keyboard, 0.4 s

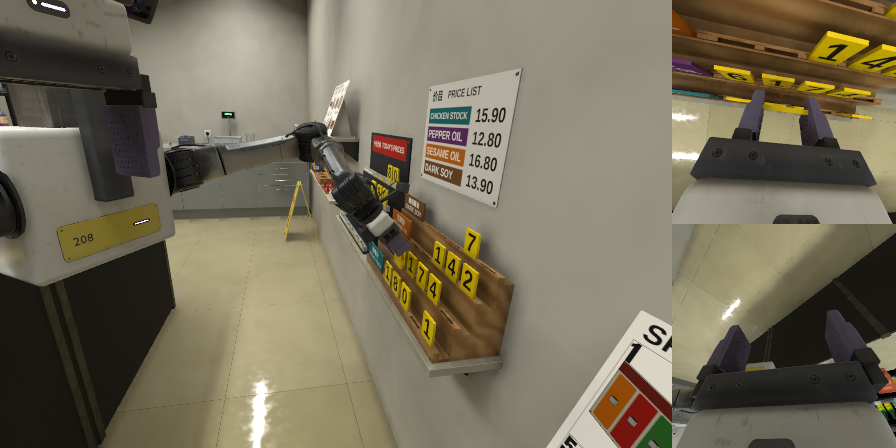R -176 33 203, 0 100 0, -38 0 -93, 94. L 155 286 722, 66 74 11, 17 -1 -99, 45. Base. Camera 454, 1 31 95, 100 -2 0

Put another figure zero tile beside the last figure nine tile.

L> a16 r4 w92 x10
